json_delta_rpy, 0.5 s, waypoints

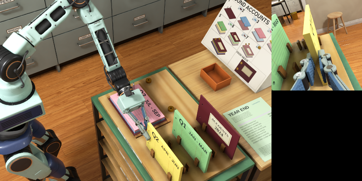R 415 -366 103, -1 -94 -34, -100 1 1, 10. Base. Camera -63 -1075 1285, 34 58 -74, 86 -51 0

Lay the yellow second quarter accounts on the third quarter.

{"arm": {"position": {"x": -0.5, "y": 27.8, "z": 88.5}, "rotation": {"roll": 28.7, "pitch": -0.1, "yaw": -0.4}, "grip": 0.00}, "base": {"forward": -0.1, "left": 0.0, "turn_left": 0.0}}
